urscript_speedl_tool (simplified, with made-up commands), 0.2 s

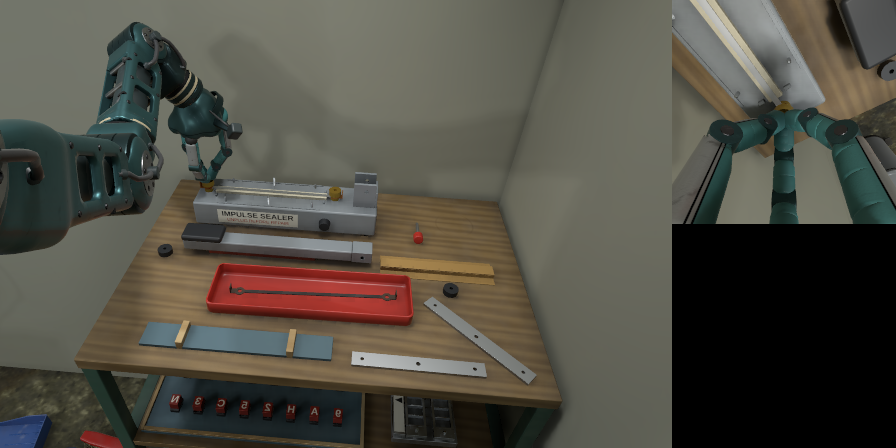R -223 480 731, -1 100 2, -92 0 -39, 0, tips 0 -6 153, 7 4 152, -6 4 153. Base. Camera 574, 2 63 78, 100 -4 0

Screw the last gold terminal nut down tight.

speedl(in_tool([-0.001, -0.005, -0.050, -0.01, -0.01, 1.19]), a=5)
rq_move(255)
set_thumb([0.000, 0.000, 0.000])
set_index([0.000, 0.000, 0.000])
set_middle([0.000, 0.000, 0.000])
set_base([0.000, 0.000, 0.00])
